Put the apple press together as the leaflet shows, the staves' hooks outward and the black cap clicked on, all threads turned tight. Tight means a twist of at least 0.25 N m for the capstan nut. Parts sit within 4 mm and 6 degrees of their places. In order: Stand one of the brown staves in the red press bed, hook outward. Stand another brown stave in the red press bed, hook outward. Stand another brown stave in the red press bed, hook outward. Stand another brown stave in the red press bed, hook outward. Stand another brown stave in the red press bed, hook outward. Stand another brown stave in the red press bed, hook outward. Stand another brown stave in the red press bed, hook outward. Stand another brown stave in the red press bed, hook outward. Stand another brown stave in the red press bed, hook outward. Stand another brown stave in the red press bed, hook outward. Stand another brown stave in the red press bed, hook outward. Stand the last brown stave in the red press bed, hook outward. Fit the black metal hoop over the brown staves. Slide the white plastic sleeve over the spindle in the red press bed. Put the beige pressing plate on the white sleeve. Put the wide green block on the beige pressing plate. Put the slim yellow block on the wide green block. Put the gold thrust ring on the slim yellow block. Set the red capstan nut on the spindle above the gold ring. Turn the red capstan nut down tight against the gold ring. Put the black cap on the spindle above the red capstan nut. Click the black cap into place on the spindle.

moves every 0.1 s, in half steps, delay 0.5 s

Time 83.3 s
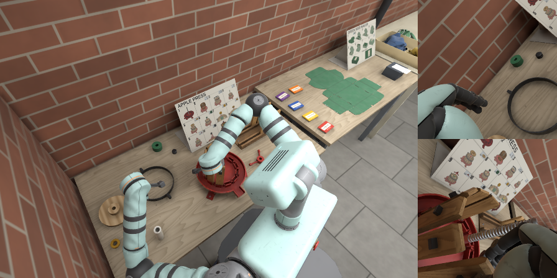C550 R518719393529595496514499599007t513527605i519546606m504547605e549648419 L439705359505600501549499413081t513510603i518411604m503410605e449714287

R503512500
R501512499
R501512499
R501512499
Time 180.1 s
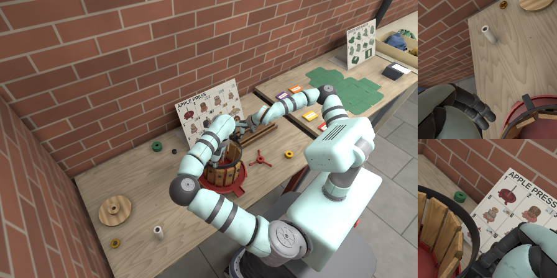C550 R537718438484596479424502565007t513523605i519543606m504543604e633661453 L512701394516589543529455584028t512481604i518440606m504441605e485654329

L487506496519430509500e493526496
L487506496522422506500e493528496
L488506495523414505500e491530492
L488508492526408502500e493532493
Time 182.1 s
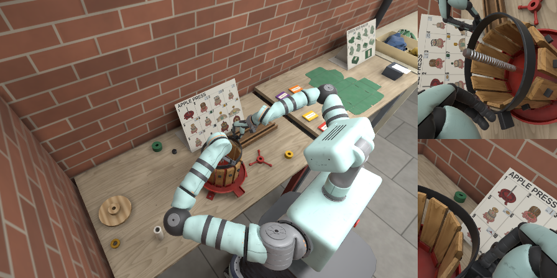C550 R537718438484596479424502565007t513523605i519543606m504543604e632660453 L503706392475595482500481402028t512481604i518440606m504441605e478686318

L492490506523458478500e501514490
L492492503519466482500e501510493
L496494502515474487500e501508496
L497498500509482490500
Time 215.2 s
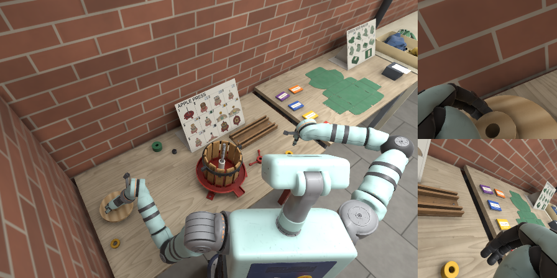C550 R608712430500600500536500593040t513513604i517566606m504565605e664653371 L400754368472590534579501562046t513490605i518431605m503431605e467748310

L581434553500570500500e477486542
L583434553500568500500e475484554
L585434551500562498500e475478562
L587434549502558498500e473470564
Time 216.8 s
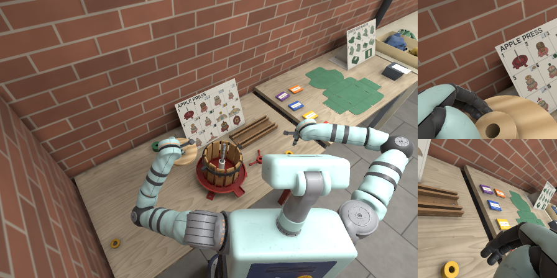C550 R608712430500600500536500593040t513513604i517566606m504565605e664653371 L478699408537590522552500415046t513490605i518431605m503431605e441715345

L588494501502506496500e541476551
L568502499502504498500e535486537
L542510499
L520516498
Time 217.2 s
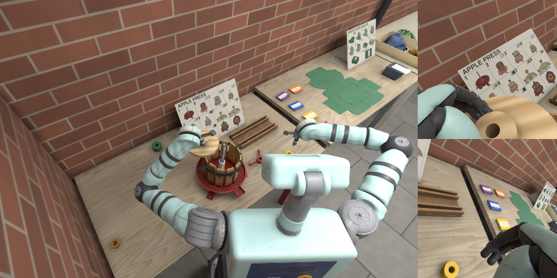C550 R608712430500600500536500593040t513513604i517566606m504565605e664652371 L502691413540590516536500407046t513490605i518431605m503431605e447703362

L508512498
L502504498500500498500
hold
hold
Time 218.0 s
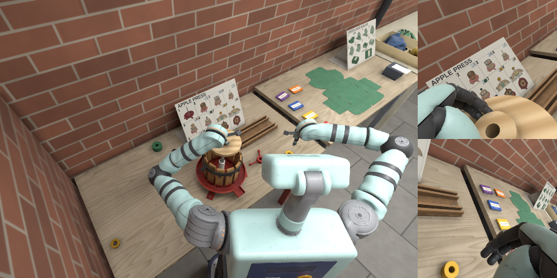C550 R608712430500600500536500593040t513513604i517566606m504565605e664653371 L521692414542590514532500405046t513490605i518431605m503431605e455702370

L500508496
L500508496
L498510498
L498510498
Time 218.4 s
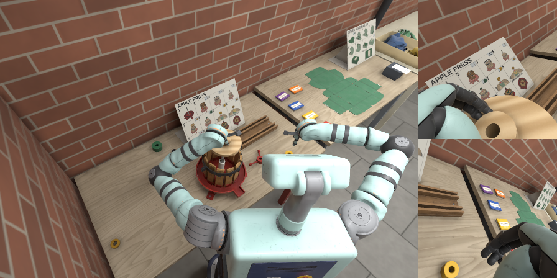C550 R608712430500600500536500593040t513513604i517566606m504565605e664653371 L521693414541590514532500405046t513490605i518431605m503431605e455702370

L500508498
hold
hold
hold
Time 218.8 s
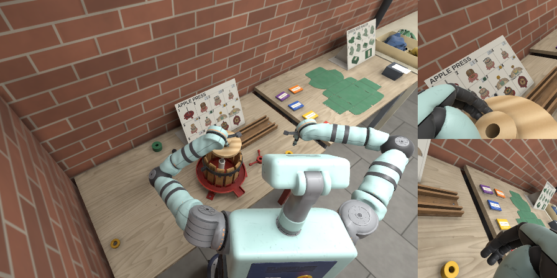C550 R608712430500600500536500593040t513513604i517566606m504565605e664653371 L521695414541590514532500405046t513490605i518431605m503431605e455704369

L500522496e508526492
L500544496e514552482
L500554498e516560474
L500558498e516560470
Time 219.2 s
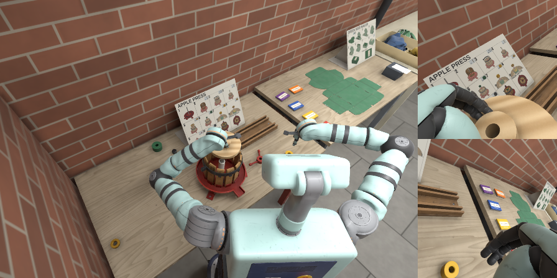C550 R608712430500600500536500593040t513513604i517566606m504565605e664653371 L521697414541590514532500405046t513490605i518431605m503431605e456706368

L500558498e517558466
L500560498
L498558498
L498558496
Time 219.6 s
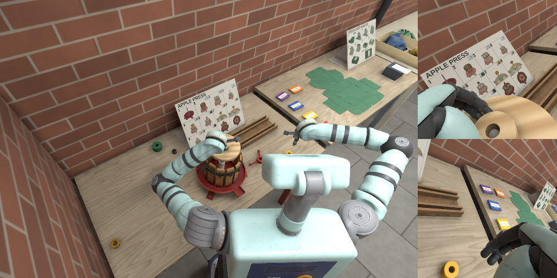C550 R608712430500600500536500593040t513513604i517566606m504565605e664653371 L521704414541590514532500405046t513490605i518431605m503431605e458715365

L500550496
L500538498
L500528498
L500520498
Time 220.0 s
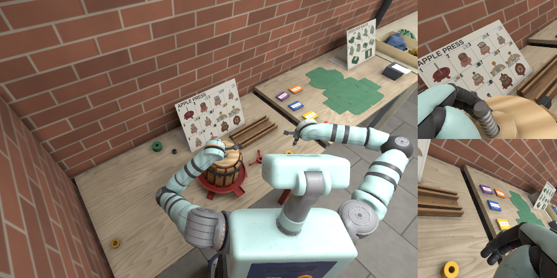C550 R608712430500600500536500593040t513513604i517566606m504565605e664653371 L521717414541590514532500405046t513490605i518431605m503431605e461727356

L500512498
hold
hold
hold
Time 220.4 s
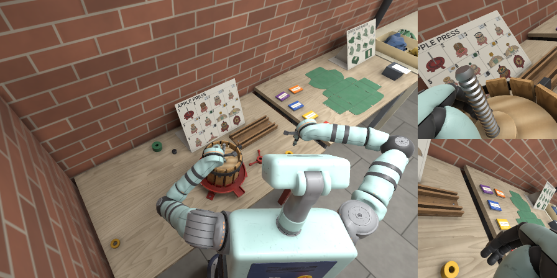C550 R608712430500600500536500593040t513513604i517566606m504565605e664653371 L521726414541590514532500405046t513490605i518431605m503431605e461732350

Lt502478496i499514498m500508498
Lt501492500i500505500m500503500
Lt500501500i500499500m500499500
Lt500501500i500499500
Lt500501500i500498500m500498500
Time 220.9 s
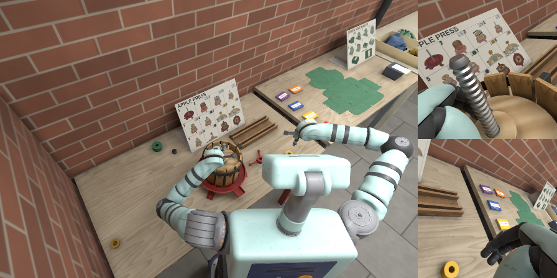C550 R608712430500600500536500593040t513513604i517566606m504565605e664653371 L521727414541590514532500405046t513490605i518431605m503431605e461733349

Lt500502500i500498500m500497500
Lt500506500i500494500m500494500
Lt500509499i500491500m500491500
Lt500506500i500494500m500495500
Li500498500
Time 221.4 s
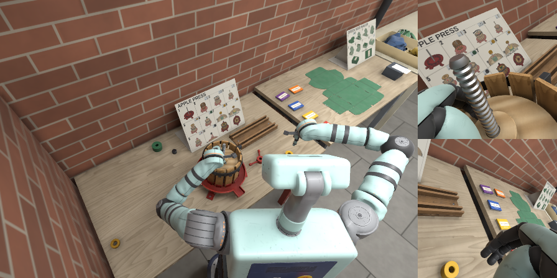C550 R608712430500600500536500593040t513513604i517566606m504565605e664653371 L521728414541590514532500405052t513493605i518429605m503429605e461733349

hold
hold
hold
hold
L500498498
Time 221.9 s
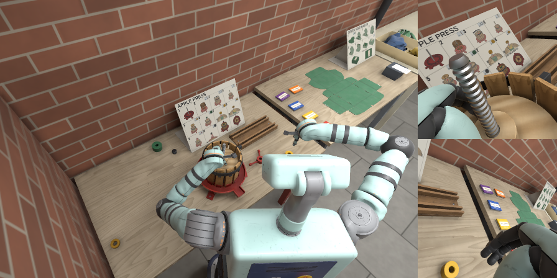C550 R608712430500600500536500593040t513513604i517566606m504565605e664653371 L521728414541590514532500405067t513501605i518421605m503421605e461733349

L500474498
L498448498
L486440500500498502500
L468446504500492502500t500503500i500497500m500496500e486464528
L438460509500486500500e472474504
L410476517500480500500e458480481
L396494524500480500500i500499500e460494467
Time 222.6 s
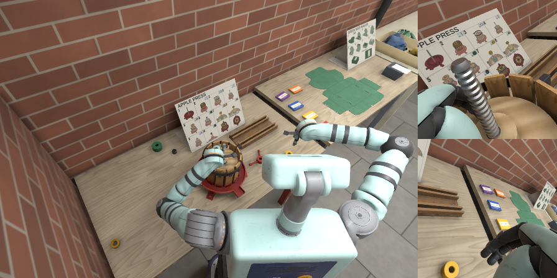C550 R608712430500600500536500593040t513513604i517566606m504565605e664653371 L521723414541590514532500405067t513501605i518421605m503421605e461730353

L392510530500484500500e473508462
L393522536502486500500
L397530542502488502500
L399536546500490502500
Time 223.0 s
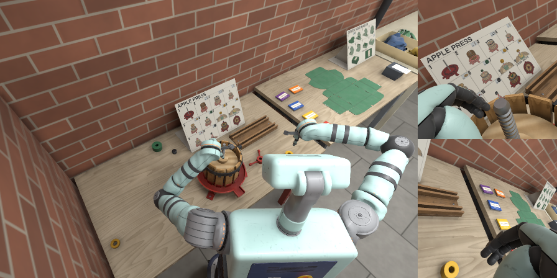C550 R608712430500600500536500593040t513513604i517566606m504565605e664652371 L511713416540590517540500408072t513503605i518419605m503418605e455723354

L403540547500490502500
L407546551502492502500
L409550553502494502500e506506500
L409552555502494502500
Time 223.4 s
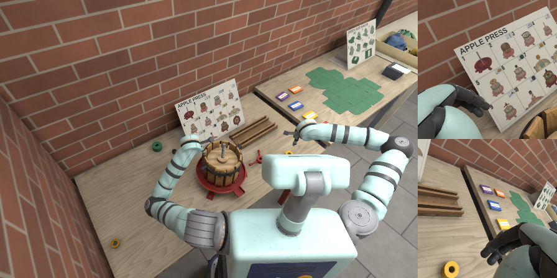C550 R608712430500600500536500593040t513513604i517566606m504565605e664653371 L487715423538590522550500413073t513504605i518418605m503418605e450726346

L413554555502494502500
L417558555502494502500
L419562555
L421566555
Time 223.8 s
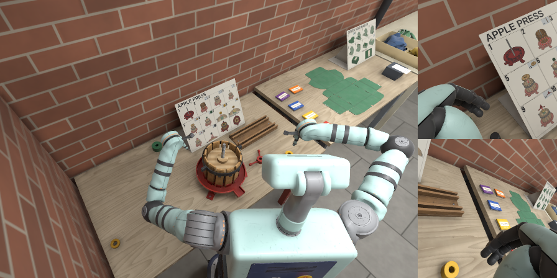C550 R608712430500600500536500593040t513513604i517566606m504565605e664653371 L466724435537590523555499416073t513504605i518418605m503418605e450727344

L427568553502498502500
L437564547
L451558537
L474548520
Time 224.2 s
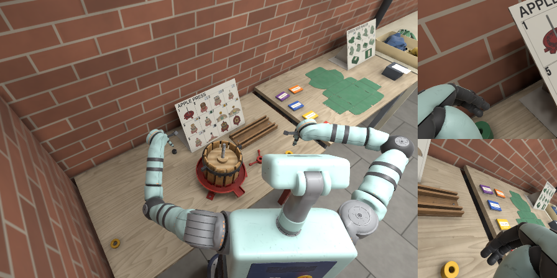C550 R608712430500600500536500593040t513513604i517566606m504565605e664653371 L447736447536590525558499418073t513504605i518418605m503418605e450724349

L492536506
L500520500
hold
L500504498
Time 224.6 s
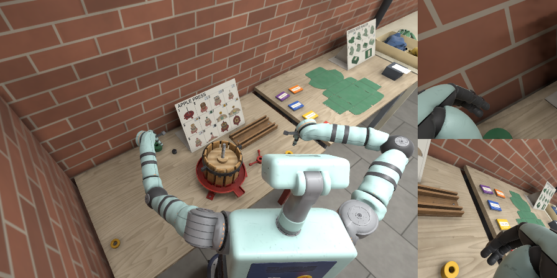C550 R608712430500600500536500593040t513513604i517566606m504565605e664653371 L432749458536590525558499419073t513504605i518418605m503418605e453717359

hold
hold
hold
L502500498
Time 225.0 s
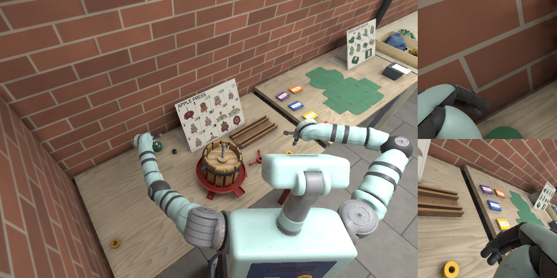C550 R608712430500600500536500593040t513513604i517566606m504565605e664652371 L429755460535590526559500419073t513504605i518418605m503418605e454716361

L504510500
L506530500
L506544500498498500500t500499500i500501500
L504548500t500494501i500504501m500502500
L502536498500500500500t500496500i500505500m500505500
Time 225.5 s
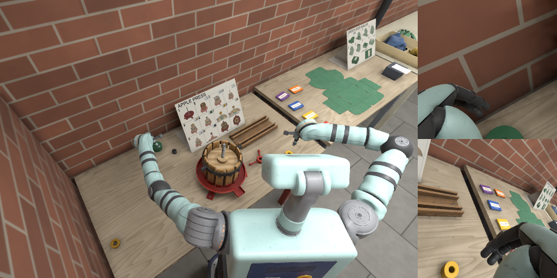C550 R608712430500600500536500593040t513513604i517566606m504565605e664652371 L429756460535590526559500419073t513504605i518418605m503418605e454716361

L500518496
Lt500499499i500503499m500505500
Lt500498500i500504500m500505500
Lt500496500i500505500m500505500
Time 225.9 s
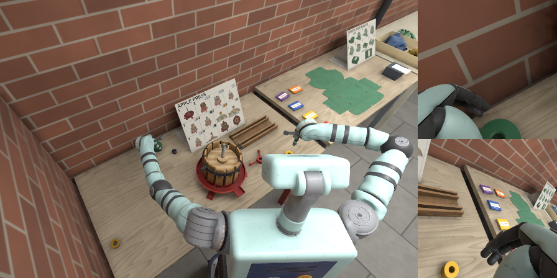C550 R608712430500600500536500593040t513513604i517566606m504565605e664653371 L430763460535590525559499419072t513503605i518418605m503418605e457716363

Lt500496500i500506500m500505500
Li500505500m500505500
Lt500497500i500505500m500505500
Lt500501500i500499500m500505500
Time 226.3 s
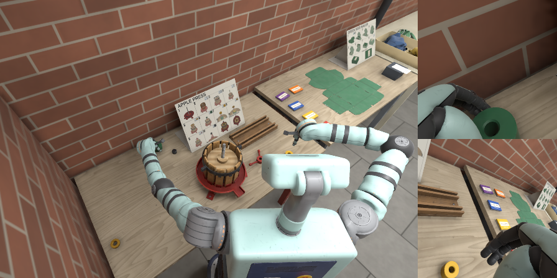C550 R608712430500600500536500593040t513513604i517566606m504565605e664652371 L430766460535590525559500419063t513499605i518424605m503423605e457716363

Lt500497500i500501500m500501500
Lt500491500i500505500m500501500
Lt500485499i500509499m500502499
L502490498t500485499m500504499
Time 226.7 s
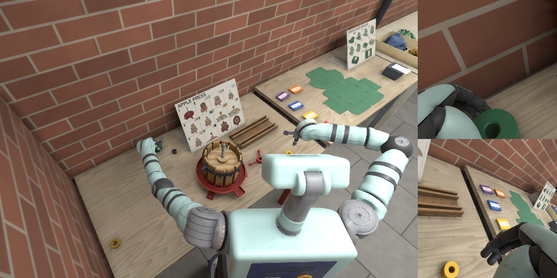C550 R608712430500600500536500593040t513513604i517566606m504565605e664652371 L430766460535590525559499419054t513496605i518429605m503429605e457716363

L504472498t501485499i500510499m500506499
L516456492500508500500
L536446481500518500500
L556438471500526500500
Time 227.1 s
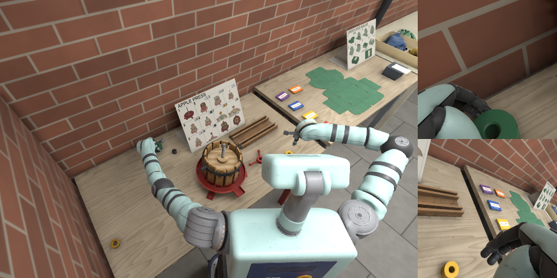C550 R608712430500600500536500593040t513513604i517566606m504565605e664652371 L430766460535590525559500419052t513495605i518430605m503430605e457716363

L575428463500534498500
L583422457500538498500
L585422455500538498500
L587422455500536498500
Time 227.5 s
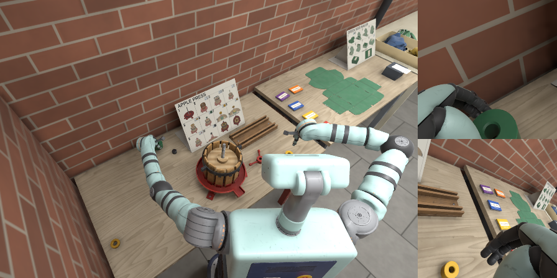C550 R608712430500600500536500593040t513513604i517566606m504565605e664652371 L434758458536590523554500416051t513494605i518431605m503430605e455719359

L589422457500536498500
L587422457500536498500
L589422455498534498500
L591424455498534498500
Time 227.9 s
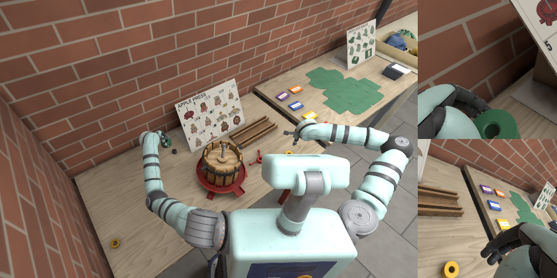C550 R608712430500600500536500593040t513513604i517566606m504565605e664652371 L451741450541590513531500405051t513494605i518431605m503430605e451723351

L591426455500536498500
L591426455500536498500
L593426455498536498500e498462532
L595430453498536498500e505462536
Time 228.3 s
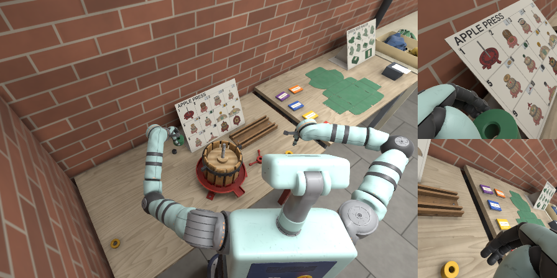C550 R608712430500600500536500593040t513513604i517566606m504565605e664653371 L470724440543590503506500400051t513494605i518431605m503430605e448720351

L595434451500538498500e509460538
L595442451500540498500e515462540
L593454453500540498500e521468542
L581466459500538498500e525474538
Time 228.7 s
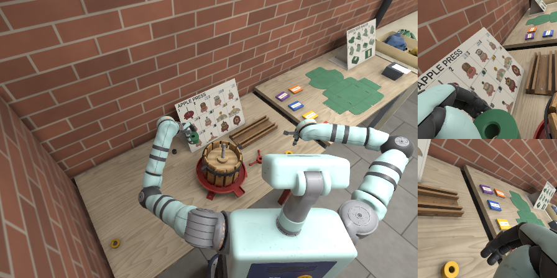C550 R608712430500600500536500593040t513513604i517566606m504565605e664653371 L490708430542590491480500402051t513494605i518431605m503430605e446713355

L567476465498532498500e526482532
L546490473498522498500
L526506484500514498500
L512512492
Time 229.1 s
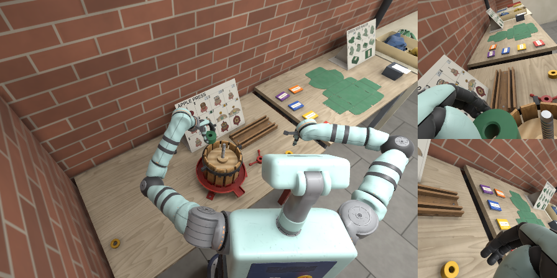C550 R608712430500600500536500593040t513513604i517566606m504565605e664653371 L510696420538590480453500411051t513494605i518431605m503430605e449705363

hold
hold
hold
L502502498500500502500
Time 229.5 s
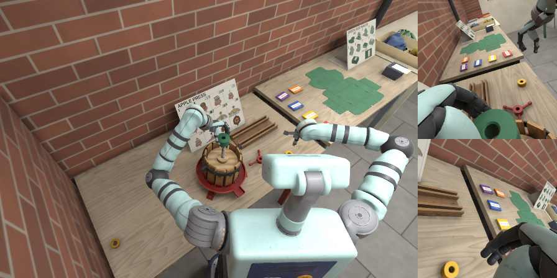C550 R608712430500600500536500593040t513513604i517566606m504565605e664653371 L520694414534590473438500421051t513494605i518431605m503430605e453704368

L504506498500500506500
L504510498500500506500
L502512498502500504500
L500512498
L500512498
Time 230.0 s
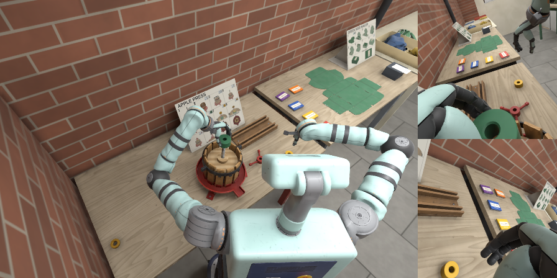C550 R608712430500600500536500593040t513513604i517566606m504565605e664653371 L521695414534590473438500422051t513494605i518431605m503430605e453704368

L500512498
L500512498
L500508498
hold
